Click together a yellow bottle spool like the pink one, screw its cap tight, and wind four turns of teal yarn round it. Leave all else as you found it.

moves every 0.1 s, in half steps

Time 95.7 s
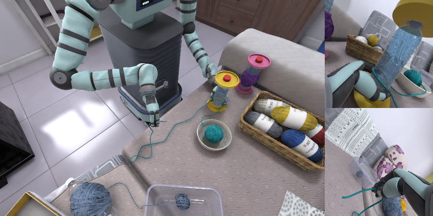C554 R491631326506589454517454413000t512542603i519539604m503537605e409593353 L564662372456526414411500545045t514486604i518427607m504428605e533619478

R623502595514456496500e575534489
R626502582514456499500e583524483
R631500557519454504500e593502465
R634498534521450507500e599478450
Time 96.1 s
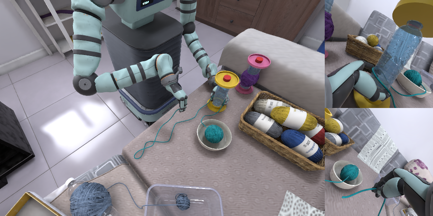C554 R519632342517593468546464419000t512542603i519539604m503537605e427598350 L564662372456526414411500545045t514486604i518427607m504428605e533619478

R636498519522450510500e603462443
R638498511523450513500e607452445
R640496508523450513500e611446454
R638490504523452513500e614442468
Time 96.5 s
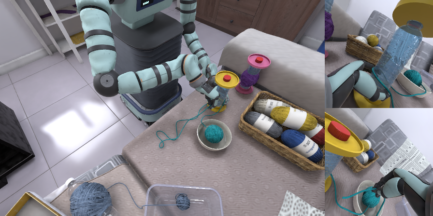C554 R549633345514598489576482437000t512542603i519538604m503537605e451589340 L564662372456526414411500545045t514486604i518428607m504428605e533619478

R638480499517460514500e623440484
R636472499512468516500e634440506
R631468516508474514500e633446529
R623464542505480512500
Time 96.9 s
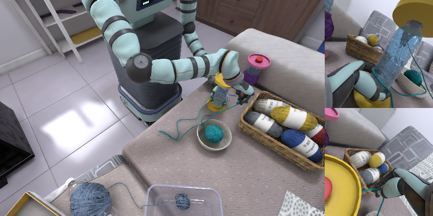C554 R577629348503600499589497455000t512542603i519538604m503537605e479577342 L564662372456526414411500545045t514486604i518428607m504428605e533619478

R606468573503486506500
R585474598
R553480617500498500500
R522484629e542502551
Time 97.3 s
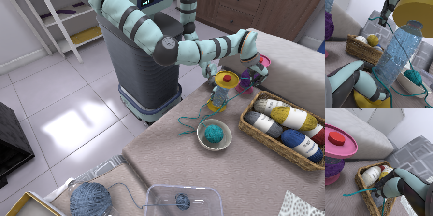C554 R592625371500600500591501459000t512542603i519538604m503537605e499573357 L564662372456526414411500545045t514486604i518428607m504428605e533619478

R485486629e517514530
R451488619499500497500e493528517
R421492600498500492500e468544500
R396498579495502488500e448556487
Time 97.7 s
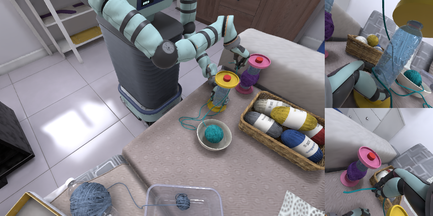C554 R579623395505600498591495459000t512542603i519538604m503537605e498579360 L564662372456526414411500545045t514486604i518427607m504428605e533619478

R378504546496510486500e428564480
R369506513497518485500e411566480
R370510478495522484500e395556471
R378516448495526484500e385540463
